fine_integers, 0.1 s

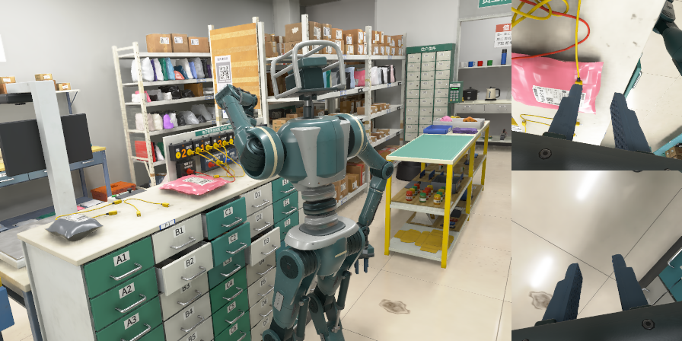R 93 -379 583, -1 -1 -100, 44 90 -1, 34. L 463 23 1222, -10 42 -90, -97 -22 0, 32. Base. Camera -973 956 1515, 79 -56 -24, -59 -81 -6
9271,-37886,58336,-7141,-30528,118,3357,46340,2303,122187,-22105,17606,5023,3175,0,0,0

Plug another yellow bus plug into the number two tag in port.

9256,-37863,58360,-7140,-30524,134,3357,46344,2351,122207,-22108,17617,5013,3175,-565,1835,920
